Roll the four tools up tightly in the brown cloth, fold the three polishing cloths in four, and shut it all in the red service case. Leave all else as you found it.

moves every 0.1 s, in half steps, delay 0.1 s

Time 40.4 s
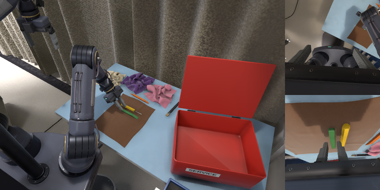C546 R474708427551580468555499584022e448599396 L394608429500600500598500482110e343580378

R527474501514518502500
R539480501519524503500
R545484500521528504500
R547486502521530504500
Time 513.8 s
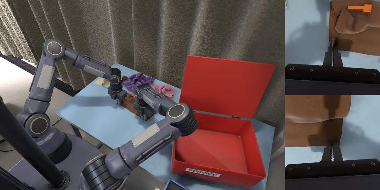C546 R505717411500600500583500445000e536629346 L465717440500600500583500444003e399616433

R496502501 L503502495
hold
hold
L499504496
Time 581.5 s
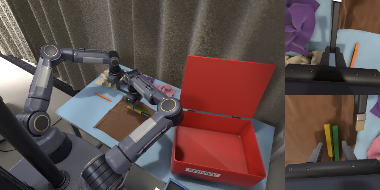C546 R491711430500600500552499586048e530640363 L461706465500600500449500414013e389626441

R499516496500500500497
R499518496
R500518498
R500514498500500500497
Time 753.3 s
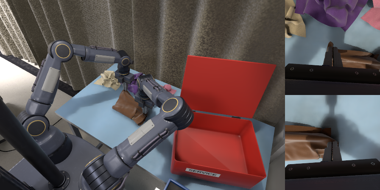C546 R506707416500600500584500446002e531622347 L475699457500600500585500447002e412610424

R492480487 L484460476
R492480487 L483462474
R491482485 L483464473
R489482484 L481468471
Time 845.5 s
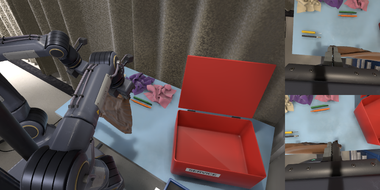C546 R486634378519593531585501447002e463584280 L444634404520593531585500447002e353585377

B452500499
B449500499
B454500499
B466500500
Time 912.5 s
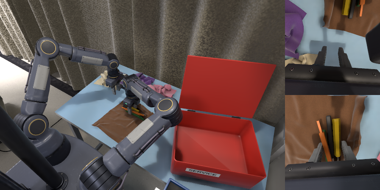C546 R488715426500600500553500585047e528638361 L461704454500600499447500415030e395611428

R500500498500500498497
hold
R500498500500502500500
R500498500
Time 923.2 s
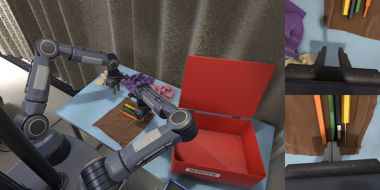C546 R504715409500600500553500585001e538633342 L461703454500600499447500415030e395611428

R511486496500508500500e505498491 L503500495502492500500
R514480498500516500505e503496491 L503500495500484500497
R514474500500522500500e501492492 L505500495500478500500
R515472504500528500500 L507502495500474500500
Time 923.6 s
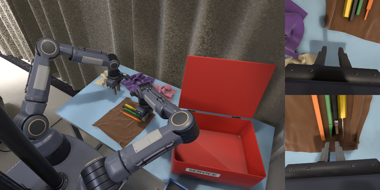C546 R506713409500600500558500581012e538632341 L462704454500600500452500412030e396610428

R515474505500532500500 L507500495500470500500
R513480506500534500500 L507500495500466500500
R512488508500536498500 L507502495500464500500
R508496511500536498504 L507502493500462500500
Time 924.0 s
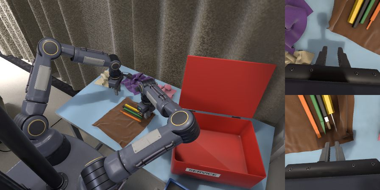C546 R510707410500600500576500565012e537629340 L464704453500600500474500403027e399610426

R506500513500538500500 L505502495500462500500
R506500513502538500505e497504509 L507500495500462500500
R506500511502538500500e498506511 L507502495500462500500
R506500511500538500500 L507502493500460500500
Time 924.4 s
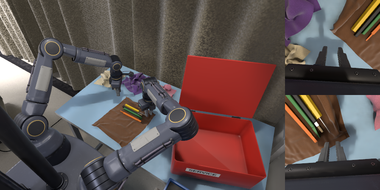C546 R511708413500600500591500542017e536629341 L465705452500600500501500400027e402609425

R506498513500540500500 L507502493500460500500
R506500513500538500500 L507502493500462500500
R506500513502538500500 L505502495502462500500
R506500511500538500504 L507502493502464500500
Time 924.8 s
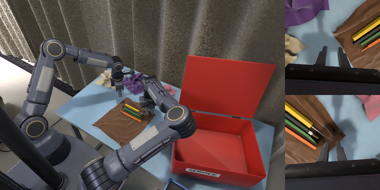C546 R513708416500600500599500516017e534628344 L467706451500600500529500404027e404608423

R506498513500538500500 L507500493500462500500
R506500513500538500505e496506513 L507502495500462500500
R506500513502538500500e498508511 L505502495500462500500
R506500511502538500500 L507502493500462500500
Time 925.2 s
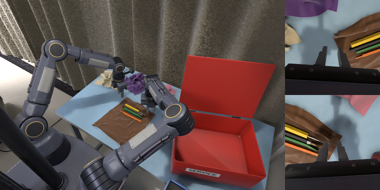C546 R515708419500600500599500488022e533628346 L469706450500600500553500415027e407608422

R506498511500538500500 L507500493500462500500
R506498513500538500500 L505502495500462498500
R506500511500536500500 L505502495500464498500
R506500511500534500500 L505502495500466500500
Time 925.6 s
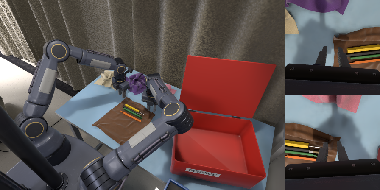C546 R516708422500600500592500462022e532628348 L470707449500600500574500433027e410607420

R503500508500526500500 L505500495500474500500
R503498506500516498500 L503500495500484500500
R500498502500508498500 L500498498500492500500
hold
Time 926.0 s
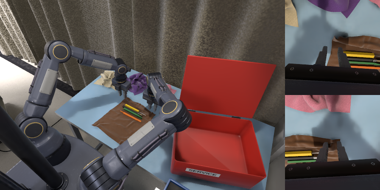C546 R517708423500600500585500448022e531627349 L471707448500600500584500446027e411607419

hold
hold
R498502498 L504502499500500500497
R498504498502500500500 L511504502
R498508498 L517508505
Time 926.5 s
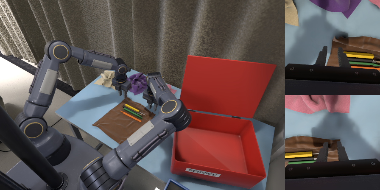C546 R517709423500600499585499447022e531627350 L472707449500600500585500447027e412607419

R497510496 L522508508e517522513
R497512496500500502500e509516503 L526510510
R498512498 L524510510502500498500
R498512498 L519512507
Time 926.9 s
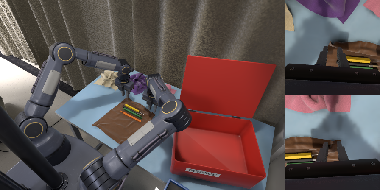C546 R517711423500600500585500447022e532628349 L476709450500600500585500447024e415611421

R498510498 L511512504502500500497
R498510498 L504516501500500500497
R498510498 L500516500
R498510498 L498516500
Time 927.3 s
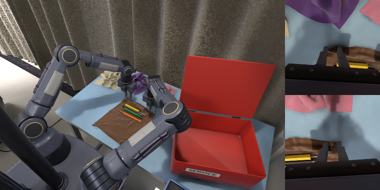C546 R517714423500600500585501447022e532630350 L479713452500600500585500447024e418614422

R498510498 L498514500
R500508500 L498512500
R500504500 L500508500
hold
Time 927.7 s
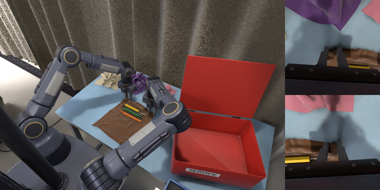C546 R517716423500600500585500447022e532631350 L479716452500600500585500447021e419616423

R498500498
L498498498
R498498498
hold
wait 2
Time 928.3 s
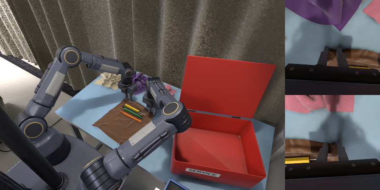C546 R517716423500600500585501447022e532631350 L479716452500600500585500447021e419616423

hold
hold
R498498500 L497500496
R500500502500500498500
L497500496
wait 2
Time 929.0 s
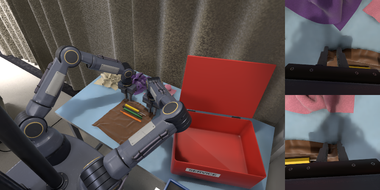C546 R517716424500600500585500447022e532631351 L479716452500600500585500447021e419616423

hold
R498500498 L498500498
R498502498 L498502498
R498504498 L498504498
R500504498 L498506498
R500506498 L498508498
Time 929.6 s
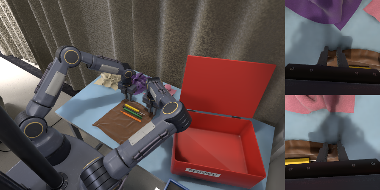C546 R517717423500600500585500447022e532632351 L479717451500600500585500447021e419616423

hold
R498506498500500500496 L498506498500500500497
hold
hold
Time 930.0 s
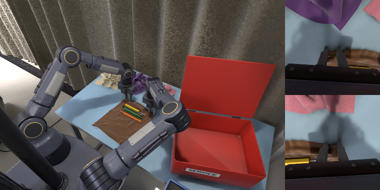C546 R517717424501600500585500447022e532632351 L479717451500600500585500447021e419616423

R500504498
L498504498
hold
R498504498500500502496 L498504498500500500496
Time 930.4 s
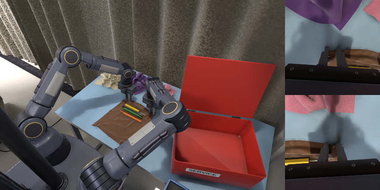C546 R517717423501600500585499447018e532632351 L479717452500600500585500447018e419616423

hold
L498506498
hold
R498504498502500500496 L498504498500500500496
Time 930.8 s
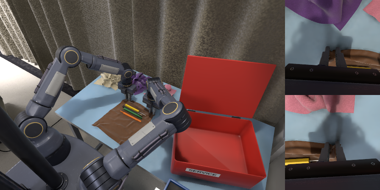C546 R517717423500600500585500447015e532632351 L479717452500600500585500447015e419616423

hold
R498506498500500500500 L498506498
hold
R498504498500500500497 L498506498500500502497
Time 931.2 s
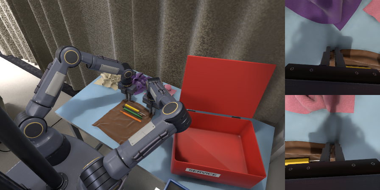C546 R517717423500600500585500447011e532632351 L479717452501600500585500447011e419616423

R498504498500500500506
hold
L496504499
R500504498500500500497 L496504499500500500497
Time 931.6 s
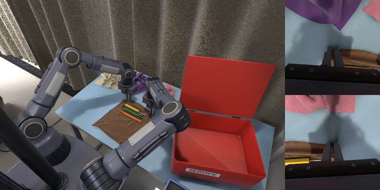C546 R517717424500600500585500447007e532632351 L479717451500600501585500447007e419616422

R500506498
L496506501500500500505
R500504498500500500506
hold
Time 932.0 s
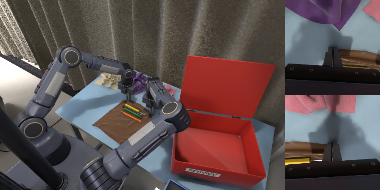C546 R517717424500600500585500447002e532632351 L480717451500600500585500447002e419616423

hold
R501506496500500500497 L496506501500502502497
hold
L496506499500500500500
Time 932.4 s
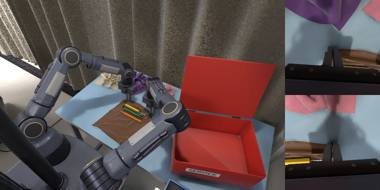C546 R517717424500600501585501447004e532632351 L480717451500600500584500446004e419616423

R501504496
hold
hold
R501506496
hold
L494504501
L494506501
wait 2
R503502495 L494502501
R506498497 L494498501
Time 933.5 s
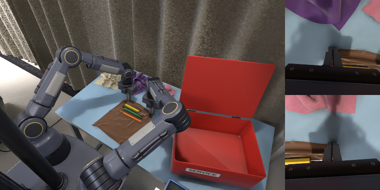C546 R517717424500600501585501447002e532632351 L480717451501600500584499446002e419616423

R506490497 L492492503
R508484497499502496500 L490486504502500502500
R505480495501502494500 L488482502504500501500
R503482493503500493500 L488482500508500499500
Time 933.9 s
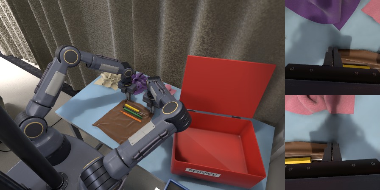C546 R517714424500600501584500446002e532630350 L479714451501600500584499446002e418614422

R503482493507500493500 L488482500510500498500
R503482493507500493500 L487482498510500496500
R503484491507500493500 L487482498510500496500
R501484492507500493500 L487482498511500496500
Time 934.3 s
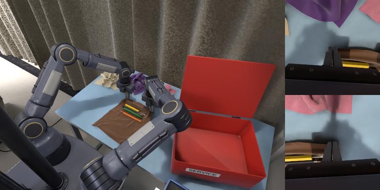C546 R516711424504600507585500447002e531626348 L478711450505600506584499446002e415610419

R503484491509500492500 L487482498511500496500
R501484492509500492500 L487482496511498496500
R500486490508500490500 L487484494511500496500
R500486488508500490500 L484486493511500496500
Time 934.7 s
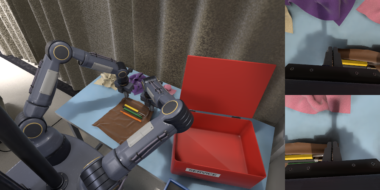C546 R516708423508599513585500447002e531622344 L477708449509599513584500446002e413604415

R498488486510500490500 L484488493511500494500
R498488486511502492500 L484488493511500494500
R498490486509502492500 L484488493511500496500
R500488486508500490500e497486484 L484488493511498496500
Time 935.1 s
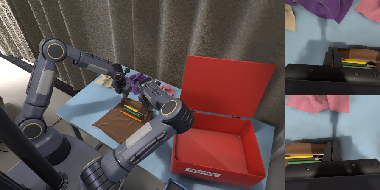C546 R514706421513597521584501446002e530617341 L475705447514597520584500446002e410600411

R500490486508500490500 L484488493513498496500
R498488486510500490500 L484488493513500496500
R498490488507500493500 L485490495510500496500
R501492492505500495500 L487492496506498499500
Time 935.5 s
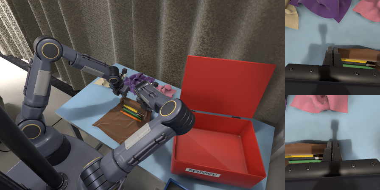C546 R513704419517594528585500447002e529614337 L474703445518595527584500446002e409596406

R503498493 L490496500504498499500
hold
hold
hold
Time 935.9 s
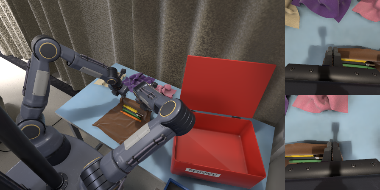C546 R513704419518594529585501447002e528613337 L474703444519594529584500446002e408595405

R503496493501502496500 L492498499504500501500
R501494492503502493500 L491496495506500499500
R496492489507502491500 L490492492511498496500
R491492485510502490500 L488490488513498494500
R491492483512502490500 L487490484515498493500
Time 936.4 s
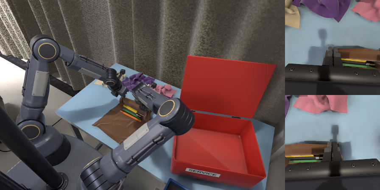C546 R512703418521592533584500446002e527610335 L473702443521592533584500446002e409592400

R489490486512500490500 L489492484513500494500
R489494486512500490500 L489496484513500494500
R489498486511500492500 L489500484513500494500
R489502484511500492500 L489502482515500491500
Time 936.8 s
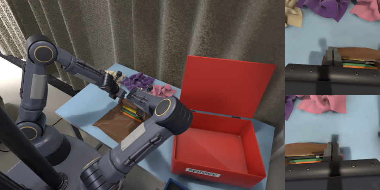C546 R510701415527587541584499446002e524607333 L471701440525587541585501447002e412589391

R489502484513500492500 L487506482513500492500
R489504484513500492500 L486510480511500494500
R487504484513500492500 L487508482511500494500
R489506484511500492500 L485510482511498494500
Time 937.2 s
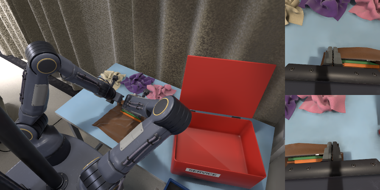C546 R508702412532582548584499446002e523606333 L469702436530582549584501446002e425591369

R489506484511500492500 L487502484511498494500e595582337
R489508486511500492500 L490502488513500494500e575588369
R490508488511500494500 L490504490513500492500e553580406
R490510490509500494500 L490508490511500492500e542572428
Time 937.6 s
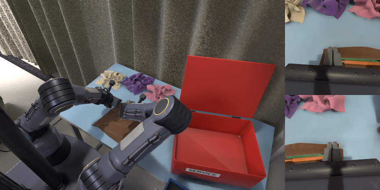C546 R506704409536576554584498446002e524608335 L467704433533576555585501447002e441607342

R490510490509500494500 L490510488509500494500e532568440
R490510488509500492500 L490512488509500494500e527568445
R492510487509500494500 L490514488509500494500e520564452
R492512487507500495500 L490514488509500494500e517560458
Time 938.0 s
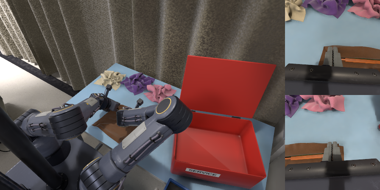C546 R504706407539571559584498446002e526611338 L466706430537571560585501447002e446621330

R492514487507500495500 L490514488507500495500e513556467
R490514490507500495500 L490516490508500497500
R490512490505500495500 L490516490506500497500
R492508491506500497500 L490512492506500497500
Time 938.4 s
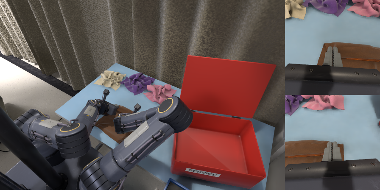C546 R503709405541566563584499446002e528616342 L464709428539566564585502447002e448632322

R495506493 L493508495504500497500e503520491
R495504495 L495504497e502506498
Le500498502
hold
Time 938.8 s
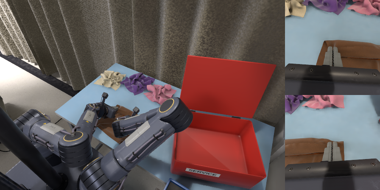C546 R502711404542565564584499446002e529618343 L463711427540564565585501447002e449635321

hold
hold
R498500498498500500500 L495500497498500500500
R495500495496500503500 L495500495496500503500
R493502493493500505500 L492502491492500503500
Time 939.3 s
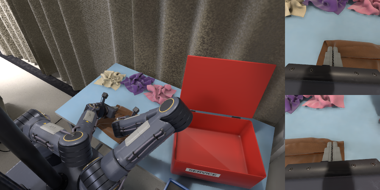C546 R502711403541565563584499446002e529618343 L463711427540565565585501447002e448633322

R490502490491500506500 L492504489489500506500
R490504490489500508500 L492506489487500506500
R488504490489500508500 L492504489487500506500
R490506492491500508500 L492506489489500506500
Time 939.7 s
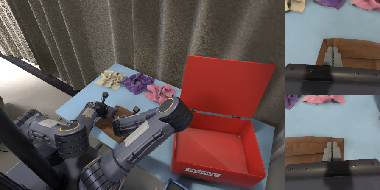C546 R501712402538571559584499446002e528615341 L462712425537571560585500447002e447624327

R490508492491498506500 L492506491491500506500
R494506491493500505500 L495506493492500503500
R495504493494500503500 L495504495494500503500
L495502497
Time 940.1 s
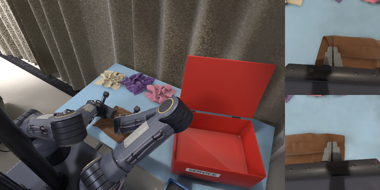C546 R500713400535576555584500446002e528614340 L461713423535576555585500447002e445618331

hold
hold
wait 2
R498500500
hold
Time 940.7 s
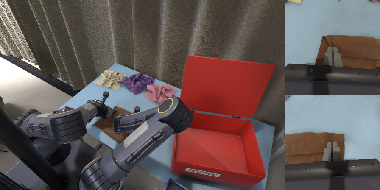C546 R499713400535576555585500447002e528614340 L461713423534577554585500447002e445618332

hold
hold
R498496500498500502500 L498494500498500500500
R501490504494500503500 L501490504496500503500
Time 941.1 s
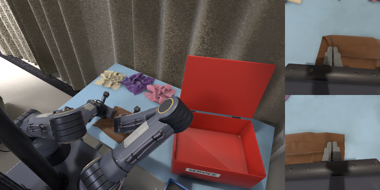C546 R499714400535576554585500447002e527614340 L461713423534577554585500447002e445617332

R503484506492500503500 L503482508492500503500
R504478510491500506500 L504478510491500506500
R504476510489500508500 L504476510489500506500e451418580
R504476511489500508500 L504478510489500508500
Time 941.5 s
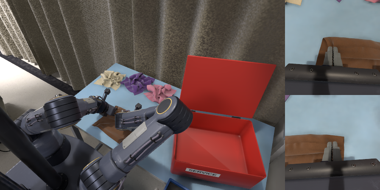C546 R500711401532580551585500447002e526610337 L462710424532580551585500447002e440607340

R504480510491500506500 L502484510489500508500
R504486510491500506500 L504490510491500506500
R504488510491500506500 L506488509492500503500
R506486511491500506500 L509478515492500503500
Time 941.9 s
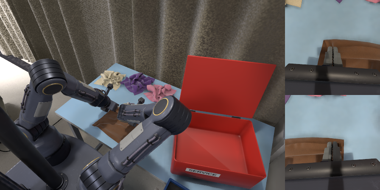C546 R501707403528585545585500447002e523606333 L463708426528585545585500447002e426591364

R506484513489500506500 L507476517489500506500
R508482513487502508500 L509478517485500509500
R509482515487500508500e496496499 L509482515485500509500
R511486514487500508500 L511486514485500509500
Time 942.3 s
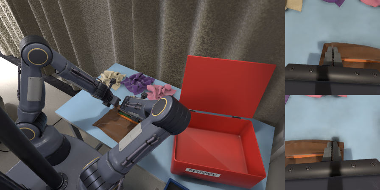C546 R503704406524590537584500446002e522604331 L465703430523590537585500447002e406588393

R509492517487500508500 L511492514487502508500
R509498517487500508500 L511498518487502508500
R511502518487500508500 L512504520487500506500
R511506518487500508500 L512508520487500506500
